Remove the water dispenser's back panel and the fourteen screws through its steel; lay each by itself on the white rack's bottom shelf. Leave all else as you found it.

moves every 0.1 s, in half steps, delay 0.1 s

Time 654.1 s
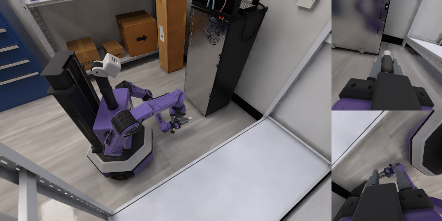C549 R512706406500600500400500494047e454630349 L538789472590506544544495410030e448749513

hold
hold
hold
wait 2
R501500498
R506504495501500498500
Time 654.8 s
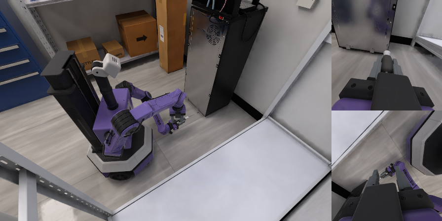C549 R512706406500600500400500494047e454630349 L533791475585505552552503415030e447752510

R518512488502502497500
R534522480503502492500
R551532467504502488500e509504491
R567542455506500482500e510504490
R580550440505498476500e511506485
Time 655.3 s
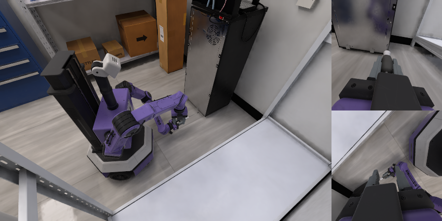C549 R516709403503600501400503495047e455631348 L533791475585505552552503415030e447752510

R592558423505496472500e513510482
R601564408503492468500e514512478
R607570389500490463500e516514474
R607576375496484458500e517514473
R602578362493480455500e518516471
